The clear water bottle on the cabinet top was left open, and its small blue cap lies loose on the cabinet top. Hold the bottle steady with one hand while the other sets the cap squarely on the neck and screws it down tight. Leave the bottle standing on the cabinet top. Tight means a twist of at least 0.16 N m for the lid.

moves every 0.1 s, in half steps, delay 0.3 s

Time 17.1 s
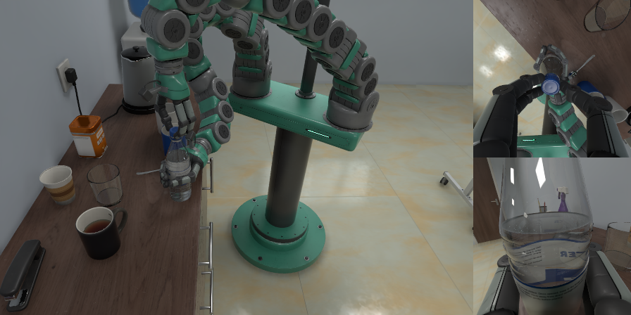C538 R461638402459500409409499541000t500489644i512505644m488506644e462588492 L466605413500600500432500573022t500519645i512481646m488480646e517537449

L502504500500584500500
L502504500500586500500
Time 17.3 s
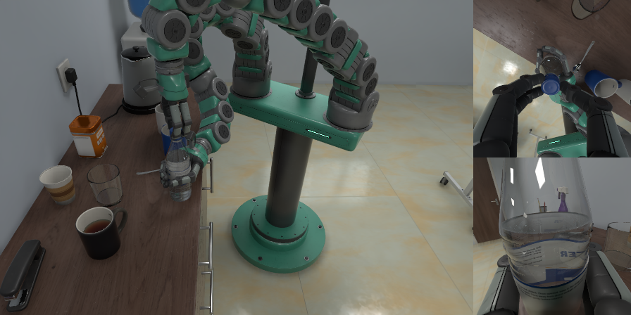C538 R461638402459500409409499541000t500489644i512505644m488506644e462588492 L466605413500600500457500590022t500519645i512481646m488480646e518537448

L502504500500586500500
L501504498500586500500
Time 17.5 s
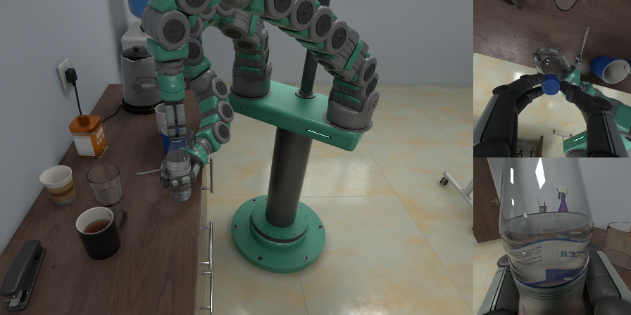C538 R461638402459500409409499541000t500489644i512505644m488506644e462588492 L466605413500600500486500599022t500519645i512481646m488480646e518538447

L501502498500584500500
L502504500500584500500
